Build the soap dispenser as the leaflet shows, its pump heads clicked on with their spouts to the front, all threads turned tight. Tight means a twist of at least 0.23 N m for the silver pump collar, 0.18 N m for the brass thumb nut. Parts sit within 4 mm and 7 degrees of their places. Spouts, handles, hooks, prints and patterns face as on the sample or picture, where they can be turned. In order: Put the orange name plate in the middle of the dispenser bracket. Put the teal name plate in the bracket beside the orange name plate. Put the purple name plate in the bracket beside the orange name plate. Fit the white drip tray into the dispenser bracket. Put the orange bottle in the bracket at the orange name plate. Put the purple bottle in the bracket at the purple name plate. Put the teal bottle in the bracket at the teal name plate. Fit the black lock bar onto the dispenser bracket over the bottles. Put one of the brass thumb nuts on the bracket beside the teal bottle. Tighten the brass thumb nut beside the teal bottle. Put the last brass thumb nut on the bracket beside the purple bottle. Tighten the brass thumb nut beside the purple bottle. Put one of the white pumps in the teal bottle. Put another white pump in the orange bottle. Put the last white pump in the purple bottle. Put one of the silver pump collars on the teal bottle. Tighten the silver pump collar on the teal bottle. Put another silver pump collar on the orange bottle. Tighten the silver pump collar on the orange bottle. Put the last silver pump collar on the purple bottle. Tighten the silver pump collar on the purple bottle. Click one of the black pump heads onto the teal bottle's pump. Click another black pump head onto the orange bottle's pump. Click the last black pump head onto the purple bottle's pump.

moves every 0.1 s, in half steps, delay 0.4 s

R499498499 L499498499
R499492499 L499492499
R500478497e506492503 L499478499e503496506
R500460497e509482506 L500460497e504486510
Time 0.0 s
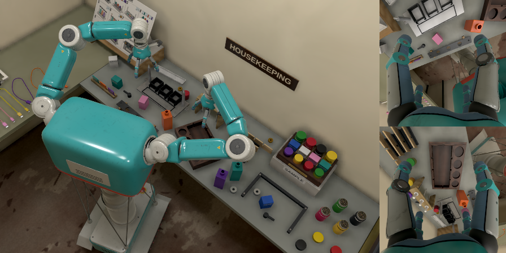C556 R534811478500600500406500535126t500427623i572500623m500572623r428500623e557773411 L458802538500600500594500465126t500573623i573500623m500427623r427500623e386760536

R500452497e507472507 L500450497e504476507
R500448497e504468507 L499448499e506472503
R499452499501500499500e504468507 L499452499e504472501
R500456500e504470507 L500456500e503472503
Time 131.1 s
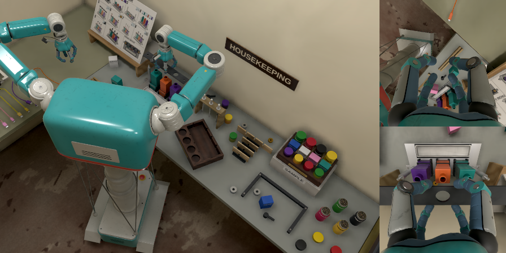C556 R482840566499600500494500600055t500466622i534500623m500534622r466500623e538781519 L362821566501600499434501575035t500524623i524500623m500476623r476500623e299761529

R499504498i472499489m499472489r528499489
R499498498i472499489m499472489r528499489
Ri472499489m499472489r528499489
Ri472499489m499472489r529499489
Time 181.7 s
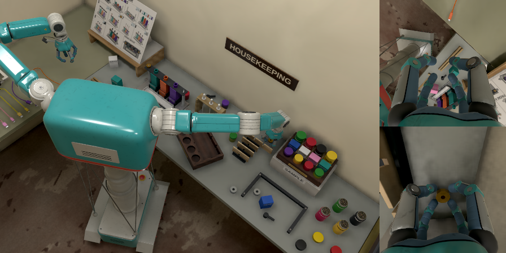C556 R622884488503600508600496506032t500477623i523500623m500523623r478500623e571789450 L362820565501600499434501575035t500524623i524500623m500476623r476500623e299762529

R500498500t500502500i495500500m500495500r505500500
Rt500503498i496500498m500496498r505500498
Rt500508495i488500494m500488494r512500493
Rt500514493i482500490m500482490r519500489
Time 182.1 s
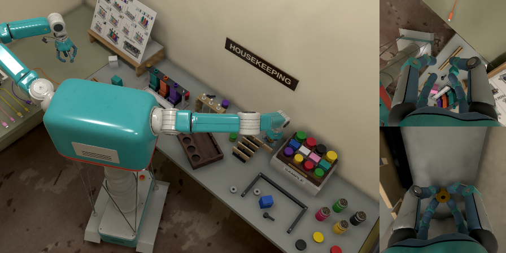C556 R622884488503600508600496506024t500482624i519500623m500519623r482500623e571790450 L362820565501600499434501575035t500524623i524500623m500476623r476500623e299762529

Rt500514493i481500490m500481490r519500489
Rm500482490r518500490
hold
hold
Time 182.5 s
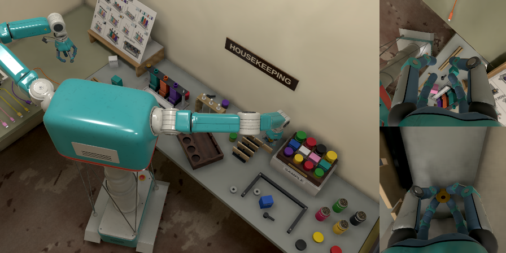C556 R622884488503600508600496506021t500484623i517500623m500518623r483500623e571790450 L362820565501600499434501575035t500524623i524500623m500476623r476500623e299762529

R499482498
R498464497
R494442495
R489422496500498500500
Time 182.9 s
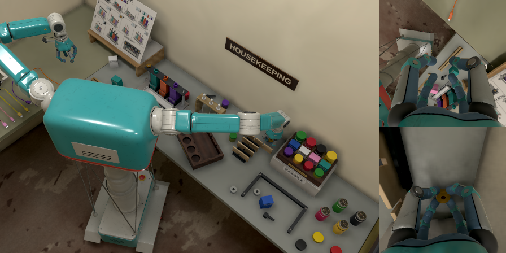C556 R622884488503600508600496506020t500484623i517500623m500517622r484500622e571790450 L362820565501600499434501575035t500524623i524500623m500476623r476500623e299762529

R475406504500490500500
R460402513499476498500
R452420519498446497500
R448442524496418495500
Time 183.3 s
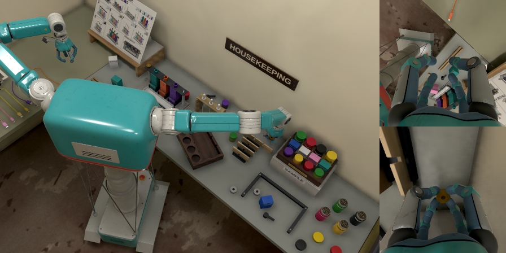C556 R621873488503600508600496507020t500484623i517500623m500517622r484500622e569781446 L362820565501600499434501575035t500524623i524500623m500476623r476500623e299762529

R441458532495404494500
R434464535497404492500
R428468537498404494500
R424472539496404495500
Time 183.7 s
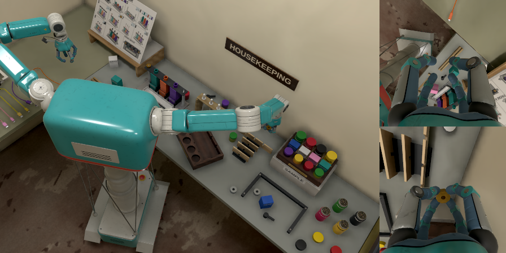C556 R611855492503600507589494545020t500484623i517500623m500517622r484500622e565768441 L362820565501600499434501575035t500524623i524500623m500476623r476500623e299762529

R425472544496404495500
R422472543496402495500
R424472542496404495500
R424472542496404495500
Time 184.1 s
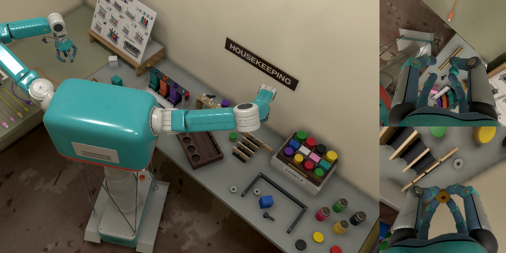C556 R595849501503600506535493593020t500484623i517500623m500517622r484500622e563764439 L362820565501600499434501575035t500524623i524500623m500476623r476500623e299762529

R424472542498404497500
R424474542496404498500
R424472542496402498500
R424472542498402497500
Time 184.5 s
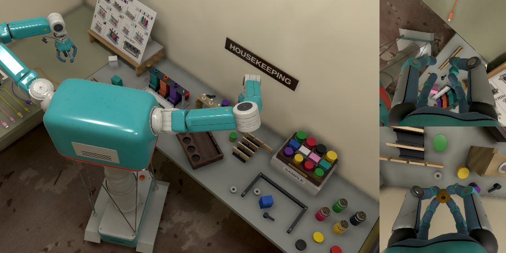C556 R576842512503600505454497589020t500484623i517500623m500517622r484500622e564765441 L362820565501600499434501575035t500524623i524500623m500476623r476500623e299762529

R424472542498404497500e514530545
R424472542498404497500e510528557
R422472543499402498500e506526565
R424474542497404500500e504530569
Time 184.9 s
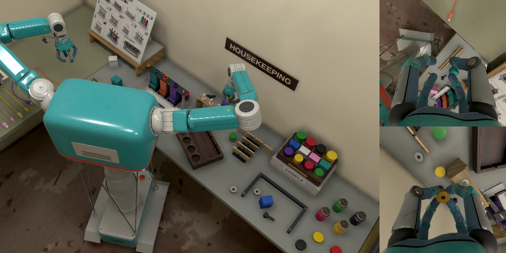C556 R559837522502600503406500534020t500484623i517500623m500517622r484500622e567771448 L362820565501600499434501575035t500524623i524500623m500476623r476500623e299762529

R424472542497404500500
R425472544499402498500
R425472544499402498500
R426472541497404500500
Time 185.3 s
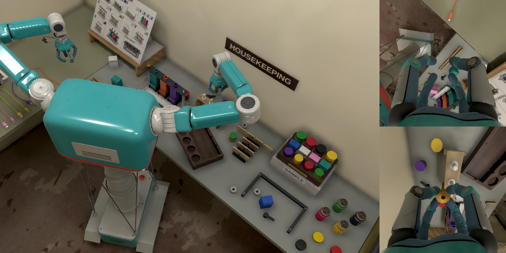C556 R544832531501600503405502470020t500484623i517500623m500517622r484500622e569777461 L362820565501600499434501575035t500524623i524500623m500476623r476500623e299762529

R424472542497404500500
R424472542499404498500
R430474537500412500500e464492572
R440478533498424501500e464478559
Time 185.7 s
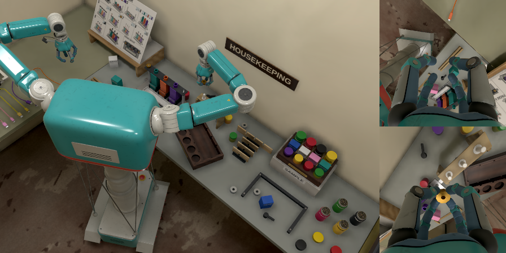C556 R525826542500600501459501409020t500484623i517500623m500517622r484500622e566784480 L362820565501600499434501575035t500524623i524500623m500476623r476500623e299762529

R455482524498444501500e472486543
R472488513500464500500e484496525
R486494505500482500500
R496496501500494500500
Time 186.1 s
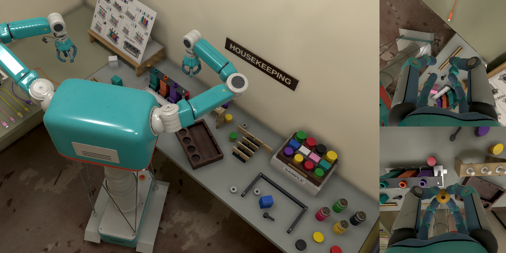C556 R510821550500600500521500402020t500484623i517500623m500517622r484500622e559783497 L362820565501600499434501575035t500524623i524500623m500476623r476500623e299762529

hold
hold
B499500500
B492500500
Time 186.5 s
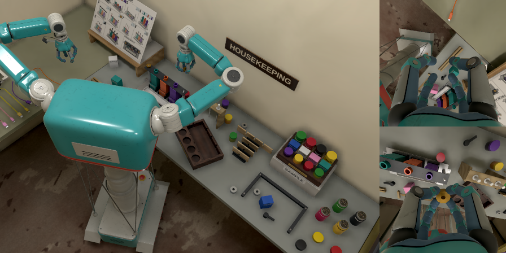C556 R507820552500600500533500406020t500484623i517500623m500517622r484500622e556782501 L362820565501600499434501575035t500524623i524500623m500476623r476500623e299762529

B482500500
B479500500
B487500500
hold
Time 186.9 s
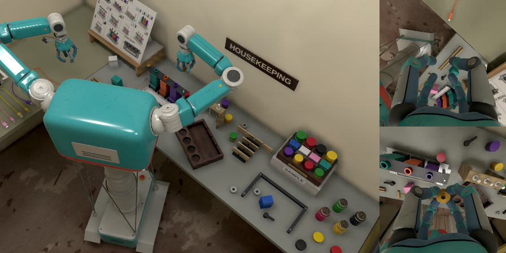C556 R507820550500600499533499405020t500484623i517500623m500517622r484500622e556782499 L361821564501600499434501575035t500524623i524500623m500476623r476500623e298762527

hold
hold
hold
hold
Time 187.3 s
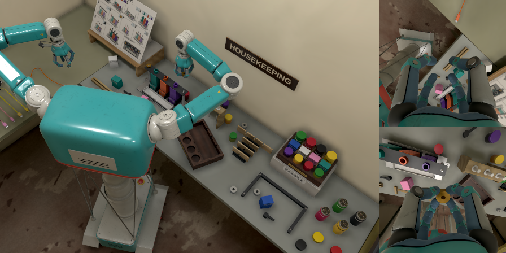C556 R506820545500600500532500405020t500484623i517500623m500517622r484500622e555782493 L360821559501600499434501575035t500524623i524500623m500476623r476500623e297762521

hold
hold
hold
R499512496502498499500
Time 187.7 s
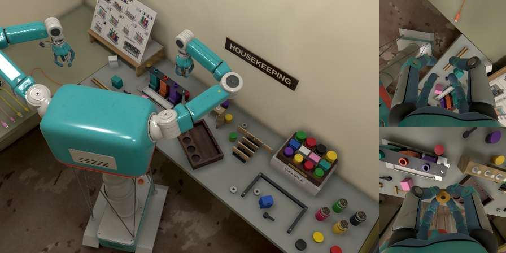C556 R506820544500600500532500405020t500484623i517500623m500517622r484500622e555782493 L360820558501600499434501575035t500524623i524500623m500476623r476500623e297762521

R500532500500496497500
R502556499501494494500
R500574497501492492500
R500578497t500512494i481500490m500483491
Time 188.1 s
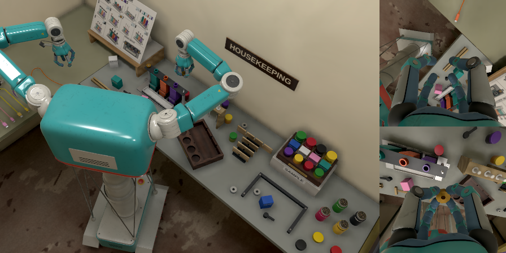C556 R506821544501600500533500406020t500484623i517500623m500517622r484500622e555783493 L360820558501600499434501575035t500524623i524500623m500476623r476500623e297762521

R500572500
R500556500
R499536498
R499516498
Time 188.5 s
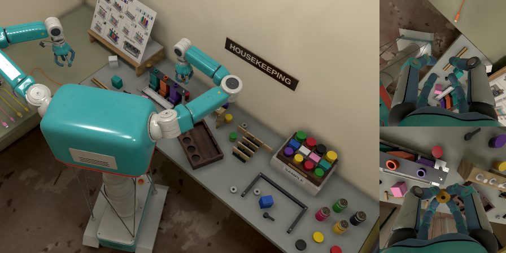C556 R506836544505600501537499407020t500484623i517500623m500517622r484500622e555790493 L360820558501600499434501575035t500524623i524500623m500476623r476500623e297762521

R499502498
R500498497
hold
hold
